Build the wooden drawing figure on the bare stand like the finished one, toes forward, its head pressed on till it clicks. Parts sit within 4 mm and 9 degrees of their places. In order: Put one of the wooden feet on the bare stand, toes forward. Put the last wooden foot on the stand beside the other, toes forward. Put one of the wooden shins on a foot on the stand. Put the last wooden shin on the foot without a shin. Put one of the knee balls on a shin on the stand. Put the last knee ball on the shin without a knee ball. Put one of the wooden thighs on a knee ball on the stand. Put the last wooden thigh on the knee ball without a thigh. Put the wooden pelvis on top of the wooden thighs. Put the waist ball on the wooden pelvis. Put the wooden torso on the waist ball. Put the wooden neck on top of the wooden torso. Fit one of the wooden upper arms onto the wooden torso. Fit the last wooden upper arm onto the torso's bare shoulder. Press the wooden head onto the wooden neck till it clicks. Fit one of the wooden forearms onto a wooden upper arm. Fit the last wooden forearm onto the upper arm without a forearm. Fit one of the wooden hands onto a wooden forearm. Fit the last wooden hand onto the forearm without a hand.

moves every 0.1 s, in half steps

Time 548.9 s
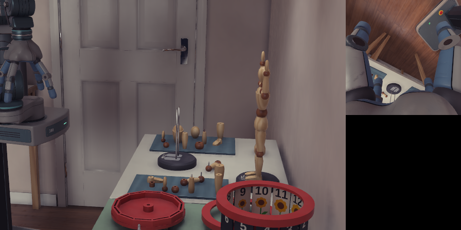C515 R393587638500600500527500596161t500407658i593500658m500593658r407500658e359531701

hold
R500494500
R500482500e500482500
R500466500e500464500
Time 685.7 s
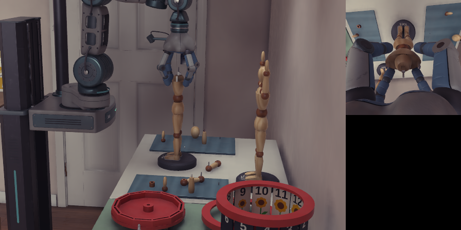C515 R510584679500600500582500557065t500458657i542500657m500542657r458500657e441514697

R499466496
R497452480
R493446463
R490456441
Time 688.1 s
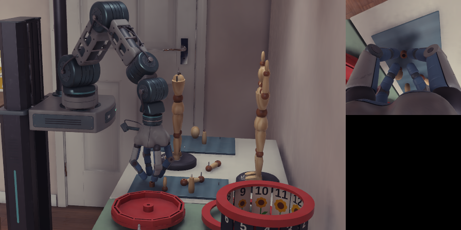C515 R491647622500600500594500534029t500476658i524500657m500524657r476500658e456532660

R500506502
hold
hold
R500508500
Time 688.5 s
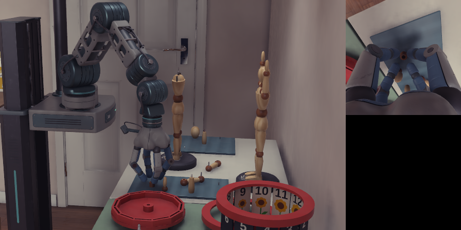C515 R491648622500600500594500534029t500476658i524500657m500524657r476500658e456533660

R500516500
R500520500
R500518500
R500512500
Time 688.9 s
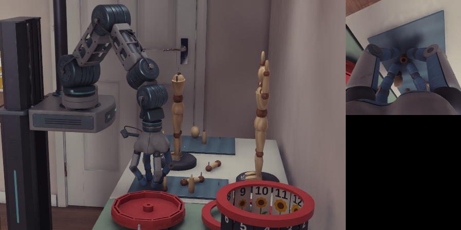C515 R491652622500600500594500534029t500476658i524500657m500524657r476500658e457534658

hold
hold
Rt500505500i495500500m500496500r505500500
hold
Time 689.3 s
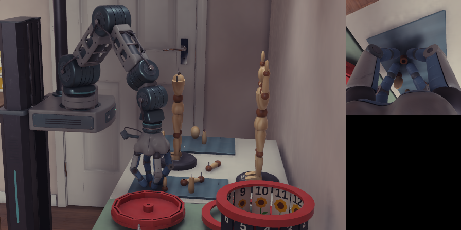C515 R491653622500600500594500534026t500478658i522500658m500522657r478500658e458535658

Rt500506500i495500500m500496500r505500500
Rt500506500i495500500m500496500r505500500
Rt500506500i495500500m500496500r505500500
Rt500506500i495500500m500496500r505500500
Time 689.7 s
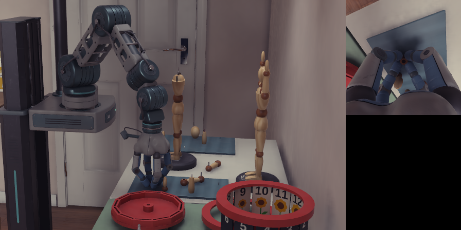C515 R491653622500600500594500534014t500485658i516500658m500518657r483500658e458535658

Rt500506500i495500500m500495500r506500500
Rt500502498i497500498m500497498r503500498
Rt500505496i492500495m500493496r508500495
Rt500508494i488500492m500488493r512500492
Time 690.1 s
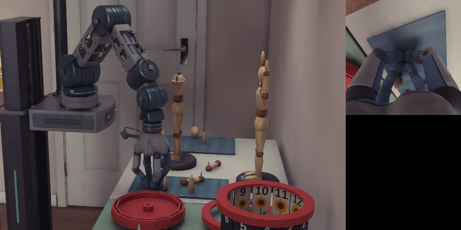C515 R491653622500600500594500534012t500486657i515500657m500517657r484500657e458535658

Ri487500493r513500493
Ri488500494r512500494
Rt500507497
hold
hold
